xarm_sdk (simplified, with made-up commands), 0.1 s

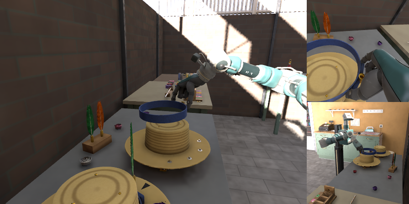R 465 -361 207, 21 31 -93, 81 -58 -1, 51, tips 16 3 125, 12 94 125, 6 45 63, -10 43 56, -22 42 50. Base. Camera 332 388 433, 30 -91 -28, -95 -32 0
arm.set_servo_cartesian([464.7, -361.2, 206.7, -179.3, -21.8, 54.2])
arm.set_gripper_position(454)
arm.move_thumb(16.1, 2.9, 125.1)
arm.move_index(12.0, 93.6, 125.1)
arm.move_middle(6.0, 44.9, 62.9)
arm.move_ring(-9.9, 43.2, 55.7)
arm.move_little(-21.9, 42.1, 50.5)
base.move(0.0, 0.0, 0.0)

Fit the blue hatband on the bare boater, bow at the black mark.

arm.set_servo_cartesian([464.7, -360.9, 202.5, -179.9, -22.0, 62.5])
arm.set_gripper_position(321)
arm.move_thumb(16.4, 47.9, 117.1)
arm.move_index(19.3, 41.1, 115.6)
arm.move_middle(6.0, 45.0, 62.9)
arm.move_ring(-10.1, 43.5, 55.5)
arm.move_little(-21.5, 42.1, 50.4)
base.move(0.1, -0.1, 0.0)
